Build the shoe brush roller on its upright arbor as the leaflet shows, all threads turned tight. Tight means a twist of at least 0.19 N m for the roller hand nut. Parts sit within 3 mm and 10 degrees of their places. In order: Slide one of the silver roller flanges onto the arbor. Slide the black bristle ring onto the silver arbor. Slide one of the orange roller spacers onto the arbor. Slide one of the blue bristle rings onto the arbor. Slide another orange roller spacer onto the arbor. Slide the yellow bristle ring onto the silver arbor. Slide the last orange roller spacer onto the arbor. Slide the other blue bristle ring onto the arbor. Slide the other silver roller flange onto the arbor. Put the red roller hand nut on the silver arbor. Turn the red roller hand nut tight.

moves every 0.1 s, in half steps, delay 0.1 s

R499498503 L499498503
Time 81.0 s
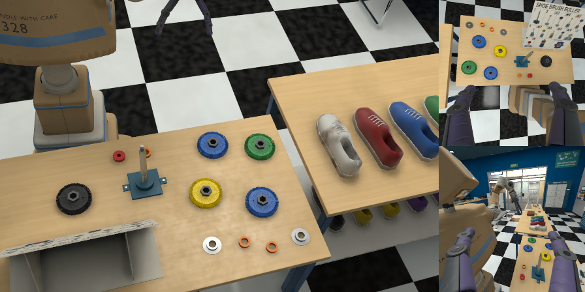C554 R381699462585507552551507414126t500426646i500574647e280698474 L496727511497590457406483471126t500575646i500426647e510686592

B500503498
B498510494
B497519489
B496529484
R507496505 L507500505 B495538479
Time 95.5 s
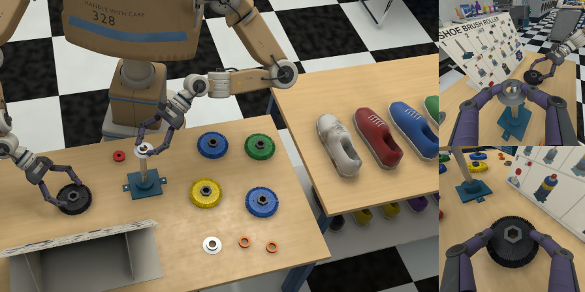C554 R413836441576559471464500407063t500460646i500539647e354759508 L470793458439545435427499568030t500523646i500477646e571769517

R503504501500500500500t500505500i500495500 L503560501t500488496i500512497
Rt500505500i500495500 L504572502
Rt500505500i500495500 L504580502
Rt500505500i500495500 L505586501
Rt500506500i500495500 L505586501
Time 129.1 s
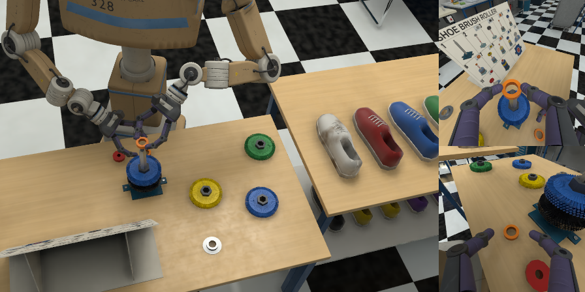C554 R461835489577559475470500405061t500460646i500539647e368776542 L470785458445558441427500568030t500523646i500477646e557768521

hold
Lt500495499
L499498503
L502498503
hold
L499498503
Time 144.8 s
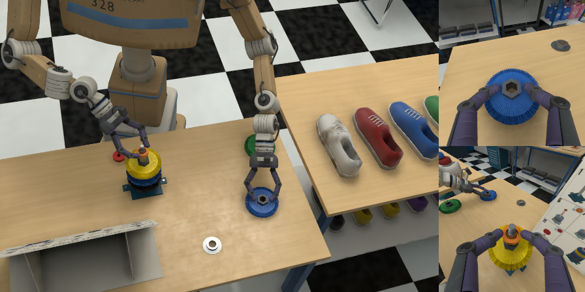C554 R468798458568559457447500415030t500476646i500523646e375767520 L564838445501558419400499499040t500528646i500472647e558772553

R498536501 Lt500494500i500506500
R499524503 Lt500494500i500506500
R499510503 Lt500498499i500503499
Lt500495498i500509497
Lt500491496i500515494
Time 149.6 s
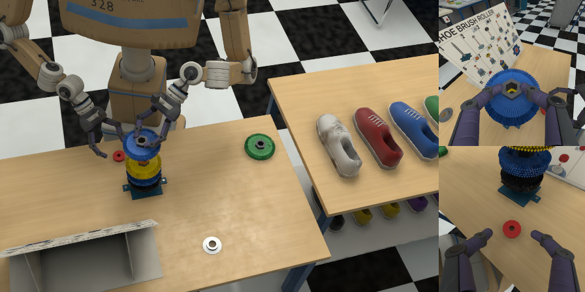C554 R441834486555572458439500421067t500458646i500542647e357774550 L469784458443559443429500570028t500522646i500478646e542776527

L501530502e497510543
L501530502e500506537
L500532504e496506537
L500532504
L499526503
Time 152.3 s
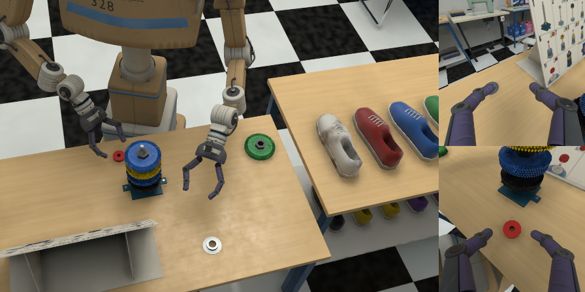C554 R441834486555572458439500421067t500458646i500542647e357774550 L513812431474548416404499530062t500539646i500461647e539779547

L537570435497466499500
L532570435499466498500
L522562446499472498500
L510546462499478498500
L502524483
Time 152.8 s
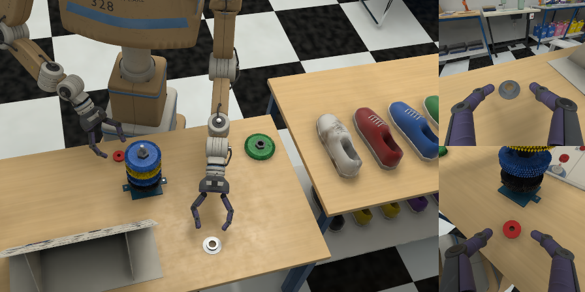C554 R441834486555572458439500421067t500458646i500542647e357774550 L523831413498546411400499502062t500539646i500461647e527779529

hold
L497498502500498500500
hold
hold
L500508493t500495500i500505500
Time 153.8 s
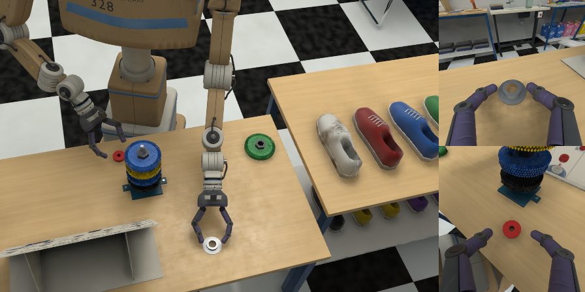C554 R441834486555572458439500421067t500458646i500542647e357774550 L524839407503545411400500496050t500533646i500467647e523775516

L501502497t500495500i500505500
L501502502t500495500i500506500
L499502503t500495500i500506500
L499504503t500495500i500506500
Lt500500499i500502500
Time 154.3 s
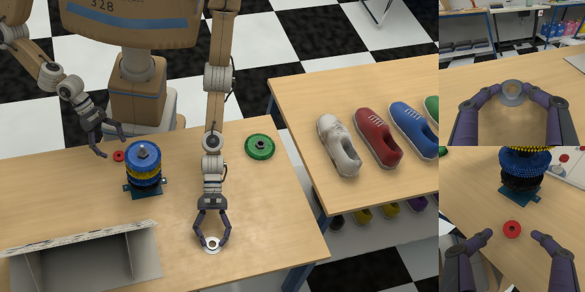C554 R441834486555572458439500421067t500458646i500542647e357774550 L524841406504546411400500496035t500525646i500474647e523773513

Lt500496499i500507498
Lt500492498i500513496
Lt500488496i500517494
Lt500488496
L499492503
L495470507500506500500
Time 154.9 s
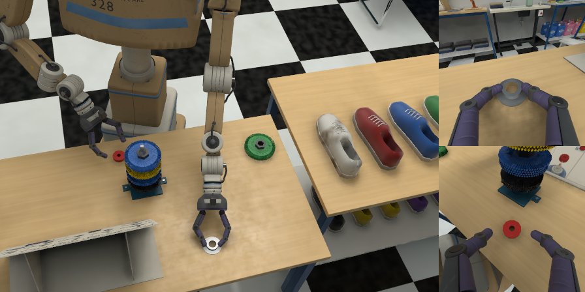C554 R441834486555572458439500421067t500458646i500542647e357774550 L524841406504546411400500496032t500525646i500476646e523772512

L486444515500512500500
L472424528500518500500
L457416538498522501500e524522574
L450416545497522499500e524516567
L446420547497522499500
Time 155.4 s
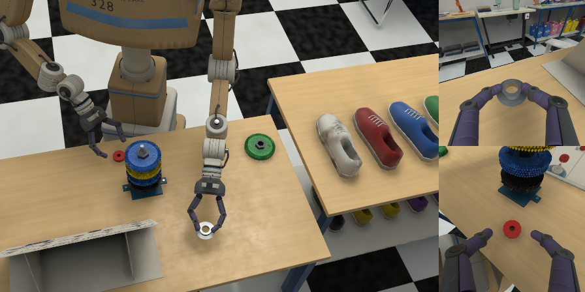C554 R441834486555572458439500421067t500458646i500542647e357774550 L517825413491546412400500510031t500524645i500477646e527778528

L444422551498524501500
L446426550498522501500
L447428551498522501500
L446428554498522501500
L446430559498522501500
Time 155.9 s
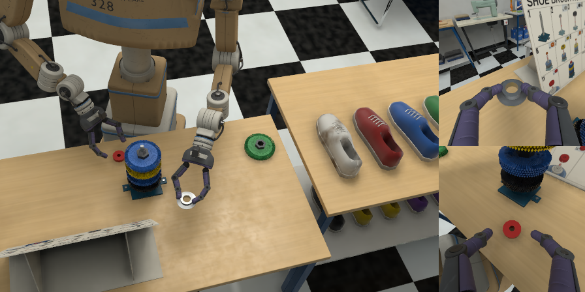C554 R441834486555572458439500421067t500458646i500542647e357774550 L502806427474546415404501530031t500524645i500477646e531780542

L446432563498522501500
L446436566498522501500
L445440569501522502500
L445446569501522502500
L441450571500522500500
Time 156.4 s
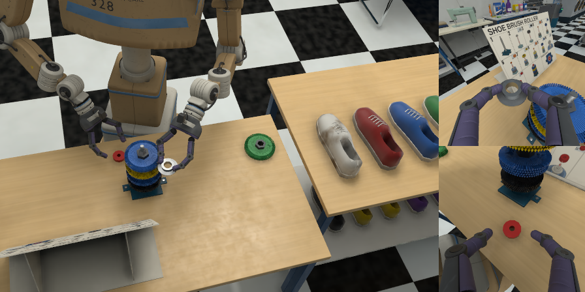C554 R441834486555572458439500421067t500458646i500542647e357774550 L488789445458546422412500547031t500524645i500477646e535780551

L436460569500526500500
L434472558499526503500
L444496532499524503500
L456514507501518502500
L476514498501510502500
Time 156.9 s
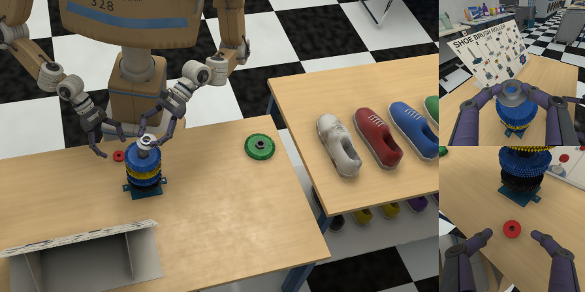C554 R441834486555572458439500421067t500458646i500542647e357774550 L472783459443545432423501564031t500524645i500477646e538779551

hold
L499498503500502500500
hold
hold
R505510497t500505500i500495500 L500514500
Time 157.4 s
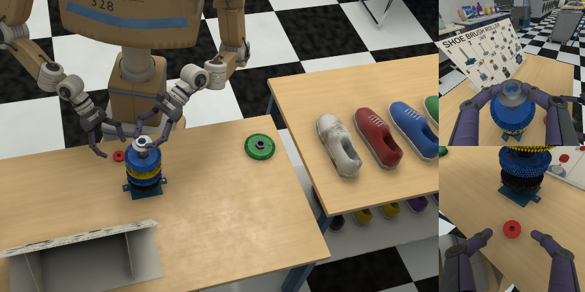C554 R441834486555572458439500421067t500458646i500542647e357774550 L470785458441546434426500567031t500524645i500477646e538779549

R511524491 L500528500
R516526491t500505500i500495500 L500534500
R512520493498500501500t500505500i500495500 L501534502
R510514494t500505500i500495500 L499528503
R505510497t500505500i500495500 L499518503
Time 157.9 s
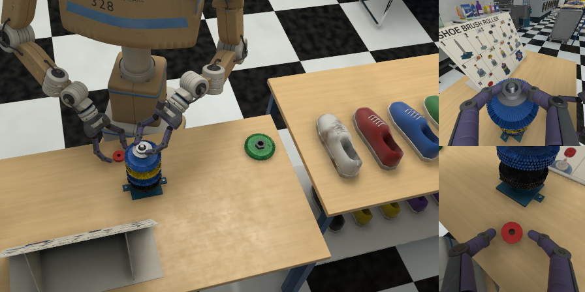C554 R444840483555572457439500421054t500465646i500535647e362776549 L470793458440546434426500567031t500524645i500477646e536780553

R504504500t500505500i500495500 L499508503
R501500502t500505500i500495500
Rt500505500i500495500
Rt500505500i500495500
Rt500505500i500495500
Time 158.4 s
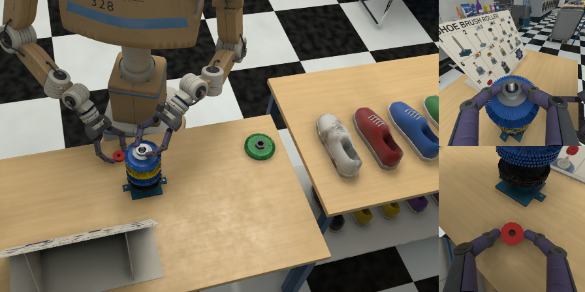C554 R444841483555572457439500421038t500473646i500528647e363776548 L470795458440546434426500567031t500524645i500477646e535779554

Rt500502499i500497499
Rt500505498i500491497
Rt500509497i500484495
R498494501t500511497i500483495 Lt500492498i500512497
R484478496500508500500t500511497e485494502 L502498503t500497499i500504499
R464460489500520500500e472492511 Lt500501500i500499500
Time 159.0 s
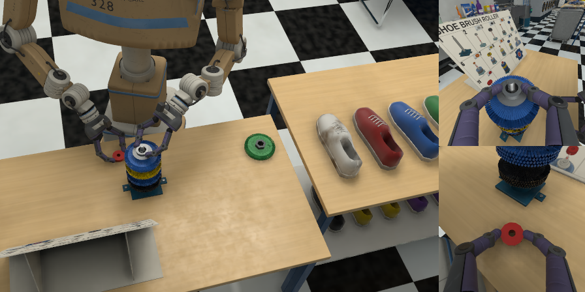C554 R444841483555572457439500421035t500474646i500526646e363776548 L470795458440546434426500567031t500524646i500476646e535779554

R441456481500528500500e464490521 Lt500503500i500497500
R423458475500532500500e460488523 L503496505t500505500i500495500
R415456473500534500500e458486524 L520484519502496499500t500515500i500485500
R415454473498534501500e462484522 L541474527502492496500t500513500i500487500
R414452475498534501500e463482519 L566476515508486493500t500508500i500492500
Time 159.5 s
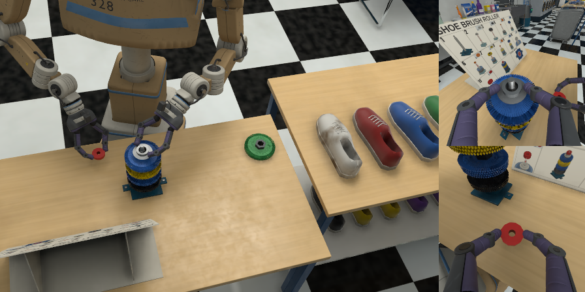C554 R427830477543572446421500439035t500474646i500526646e353773553 L472794459441546433425500566046t500531646i500469647e537779556

R423454478500532500500 L584482489513478490500
R442464483500526500500 L588488461516472488500
R465476490500520500500 L584494445517472490500
R482488497498512501500 L584498438516472491500
L581502440514472492500
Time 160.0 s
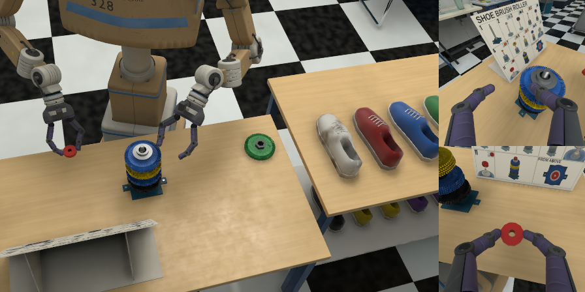C554 R409821472527572437408500461035t500474646i500526646e346769557 L492790454459558429413500550061t500539646i500462647e550776547

L560502456513476495500
L536500475511482496500
L518498487507488496500
L505498497
hold
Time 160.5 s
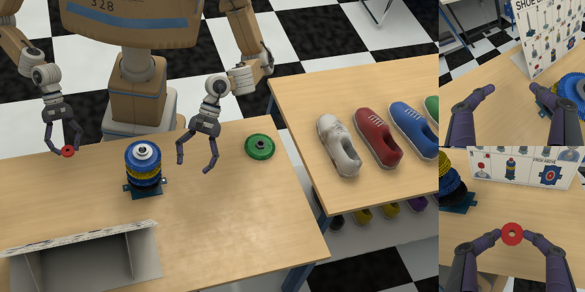C554 R408820472526572436407500463035t500474646i500526646e346770558 L507791443476567430405500533061t500539646i500462647e555772531

hold
hold
R500496500
R500488500e509500508 L498490501e501492495
R499476503e521494520 L498476501e498480497
R499464503e528482525 L501462502e491470501
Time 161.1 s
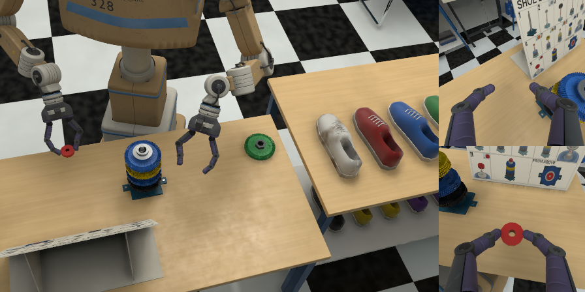C554 R408819472526572436407500463035t500474646i500526646e347770559 L506791443476567430405500532061t500539646i500462647e555772530

R501452502e530476524 L500450504e490462494
R501446502e528472521 L499444503e493458483
R499448503e525470516 L498448501e494458485
R498456501e521468513 L501456502e494460494
R501458502e520468511 L501456502e495460499
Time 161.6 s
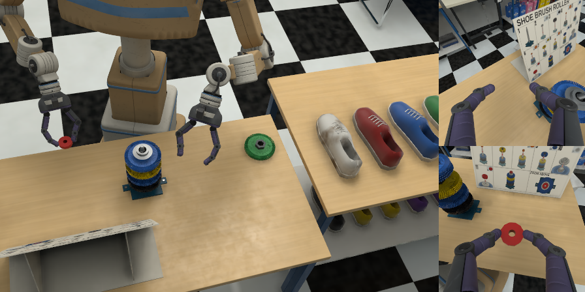C554 R408807472526572436407500463035t500474646i500526646e354763565 L506779443476567430405500532061t500539646i500462647e553762528

R499458503e520468511 L499458503e494462501
R499458503e520466511 L499458503e494462501
R501458502e521466509 L499458503e494462501
R501458502e522466510 L499458503e494462501
R498456501e525468511 L499456503e493462500
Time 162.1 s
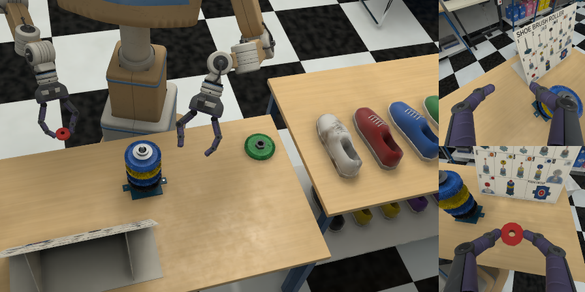C554 R408796472526572436407500463035t500474646i500526646e360754568 L507768443476567430405500532061t500539646i500462647e552751529

R499460503e529468514 L501458502e492464502
R499466503e533466513 L501466502e488466516
R499482503e532480512 L499482503e488482519
Re523494508 Le492494509
hold
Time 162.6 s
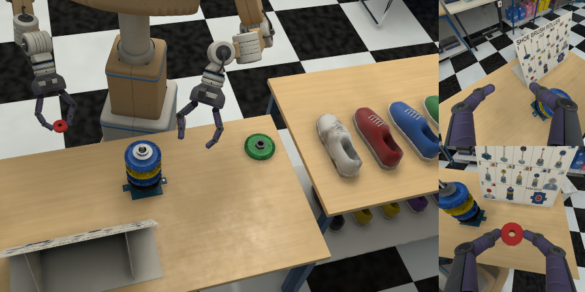C554 R408788472526572436407500463035t500474646i500526646e367746572 L507759443476567430405500532061t500539646i500462647e549742531

hold
hold
hold
B499501503
B498503513
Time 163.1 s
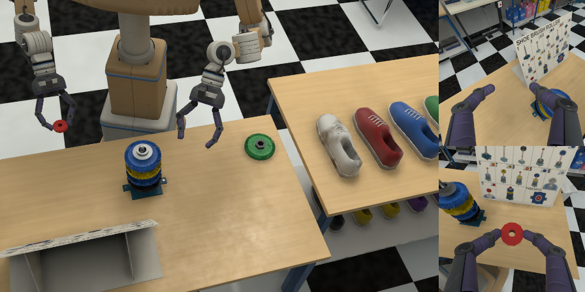C554 R408788472526572436407500463035t500474646i500526646e368746572 L507759443476567430405500532061t500539646i500462647e549743532

B496505526
B494507538
B492510549
B491512559
B489513568
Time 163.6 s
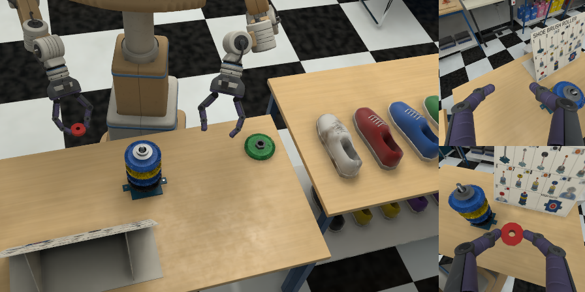C554 R424788469534572440413500451035t500474646i500526646e371746565 L525759453486567427402500519061t500539646i500462647e555743545

B488513573
B488514575
B488515578
B488514574
B489513569
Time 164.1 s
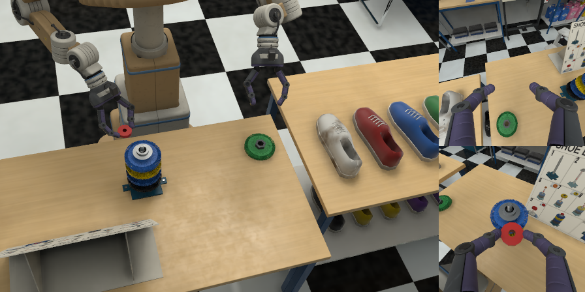C554 R458788470549572451430500429035t500474646i500526646e380746548 L560759483506567426400500492061t500539646i500462647e563743578

B490512563
B491511555
B493509545
B495506532
B497503519
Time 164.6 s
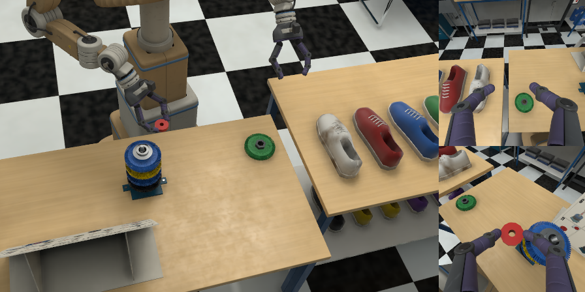C554 R483788477558572462446499416035t500474646i500526646e391746536 L580759510521567429404500472061t500539646i500462647e563743606

hold
hold
hold
hold
hold
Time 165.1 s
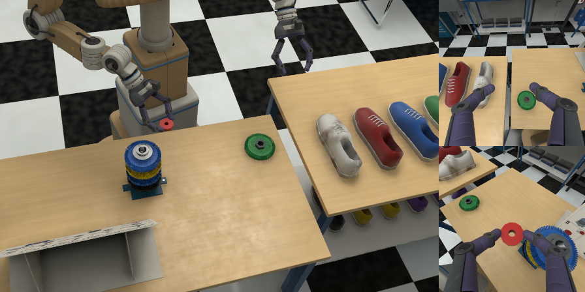C554 R485788477559572464448500415035t500474646i500526646e393746534 L581759513523567429405500469061t500539646i500462647e562743610

R488488491500508500500
R473480476500518500500
R459474461500524500500
R447474448500528500500
R443478441500530500500
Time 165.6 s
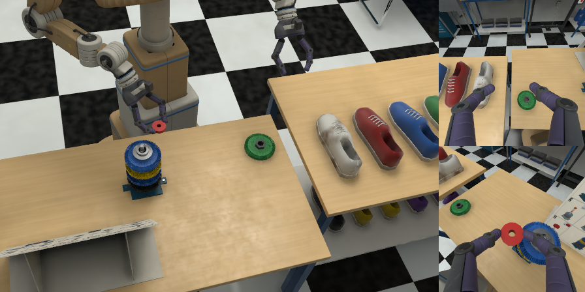C554 R478784471554572456437500423035t500474646i500526646e392746536 L581759513523567429405500469061t500539646i500462647e562743610

R448490445500528500500
R464502454500524500500
R481510467498518501500
R492506482
hold
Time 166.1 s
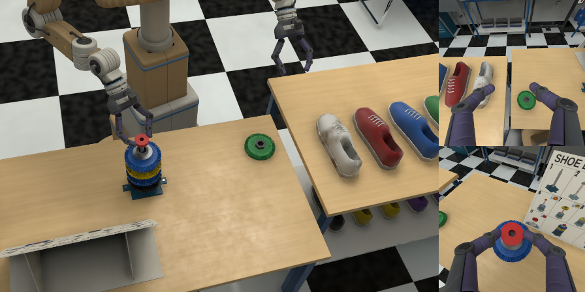C554 R468784459543572446422500437035t500474646i500526646e392746535 L581759513523567429405500469061t500539646i500462647e562743610

hold
hold
R500504500
R501508502
R501508502
R499506503
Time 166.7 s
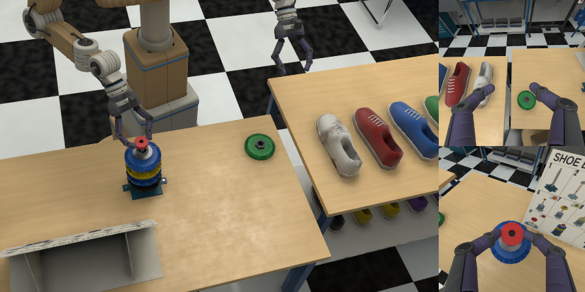C554 R468785458543572446422500438035t500474646i500526646e392746535 L581759513523567429405500469061t500539646i500462647e562743610

R498508501
R498510501
R498510501e498500497
R499510503e498500497
R499506503e499500498
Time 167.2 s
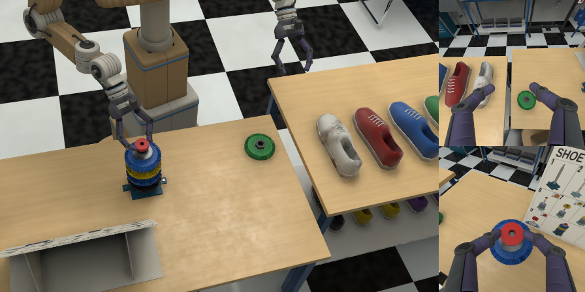C554 R468788458543572446422500438035t500474646i500526646e392746535 L581759513523567429405500469061t500539646i500462647e562743610

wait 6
Rt500506498i500492498
R499496503t500499500i500499500
Rt500498500i500502500
R499496503502502499500t500496500i500504500
R501494502508506507500t500496500
R500494500517510513500
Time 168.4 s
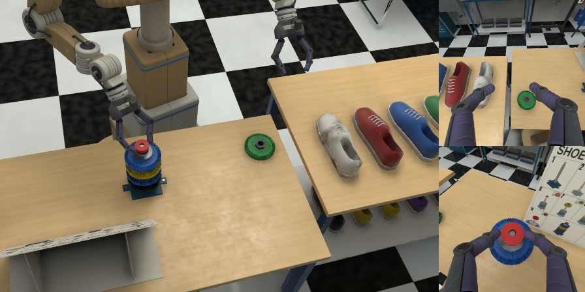C554 R468789458543572446421500438041t500472646i500529647e392746535 L581759513523567429405500469061t500539646i500462647e562743610

R502494499524514518500t500498500
R503496498528516521500i500501500
R502494496530516520500t500499500
R501494497532516519500
R500494500532516519500
